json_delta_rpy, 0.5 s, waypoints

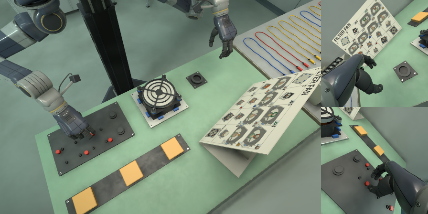R 441 -281 55, 0 1 -100, 97 26 0, 22, tips 15 28 124, 23 65 125, 6 65 125, -10 40 66, -21 39 60. L 423 349 146, 1 0 -100, -100 0 -1, 62, tips 15 -8 124, 23 -85 125, 6 -85 125, -10 -40 66, -22 -39 60. Base. Camera 785 -153 680, -40 24 -88, 51 86 0

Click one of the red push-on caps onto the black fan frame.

{"right": {"position": {"x": -0.7, "y": 0.4, "z": -38.5}, "rotation": {"roll": -0.3, "pitch": -0.4, "yaw": 0.0}, "thumb": {"thumb_x": 0.0, "thumb_y": 2.1, "thumb_z": 0.0}, "index": {"index_x": 0.0, "index_y": -1.5, "index_z": 0.0}, "middle": {"middle_x": 0.0, "middle_y": -2.0, "middle_z": 0.0}, "ring": {"ring_x": 0.0, "ring_y": -0.1, "ring_z": -0.3}, "little": {"little_x": 0.3, "little_y": 0.5, "little_z": -0.1}}, "left": {"position": {"x": -0.2, "y": 0.1, "z": 0.0}, "rotation": {"roll": 0.0, "pitch": 0.0, "yaw": -0.1}, "thumb": {"thumb_x": 0.1, "thumb_y": 0.0, "thumb_z": 0.0}, "index": {"index_x": 0.0, "index_y": 0.1, "index_z": 0.0}, "middle": {"middle_x": 0.0, "middle_y": -0.2, "middle_z": 0.0}, "ring": {"ring_x": -0.1, "ring_y": 0.0, "ring_z": -0.1}, "little": {"little_x": 0.0, "little_y": -0.3, "little_z": -0.6}}, "base": {"forward": -0.1, "left": 0.0, "turn_left": 0.0}}
